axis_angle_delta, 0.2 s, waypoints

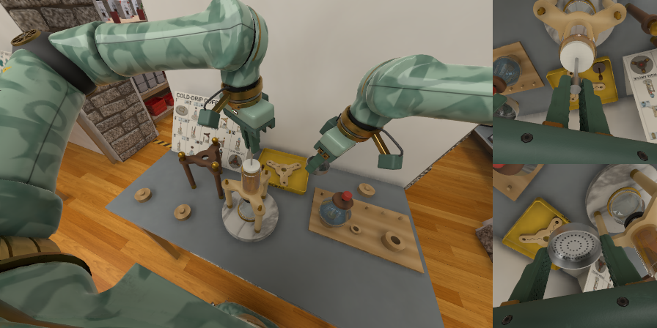R 490 -32 1053, 14 22 -96, -85 52 0, 56. L 435 132 1100, 15 -9 -98, 52 86 0, 11. Base. Head 22 46. Camera 150 30 1350, 64 26 -72, 37 -93 0

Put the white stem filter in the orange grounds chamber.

right position: 0.0 0.0 0.0; rotation: 0.59 -0.57 -0.57 0.1; gripper: 4.4
left position: 0.0 0.0 -0.6; gripper: 0.0
base: 0.0 0.0 0.0
